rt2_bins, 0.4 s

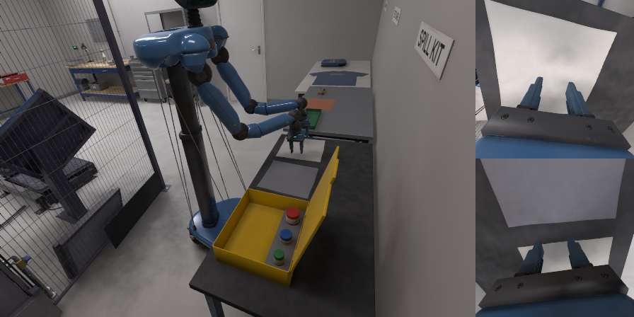R 537 -28 938, 9 -3 -100, -96 25 -9, 47. L 588 165 938, 9 -3 -100, 96 -26 9, 47. Base. Camera 441 -1285 1702, -18 82 -54, 98 15 -10

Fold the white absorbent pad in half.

0 139 177 107 132 143 128 127 139 178 107 133 143 128 128 128 128 128
